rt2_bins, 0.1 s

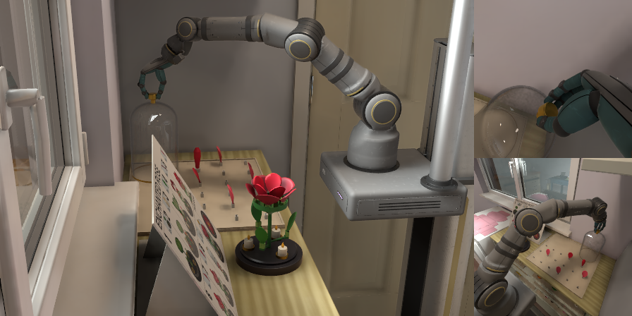R 641 -194 249, 2 -1 -100, 94 -34 2, 19, tips 13 24 104, 18 55 105, 3 56 105. Base. Camera 626 1455 711, -13 -92 -37, -99 13 1

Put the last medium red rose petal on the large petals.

0 128 128 129 128 128 128 189 128 128 128 128 128 128 128 128 128 128 128 128
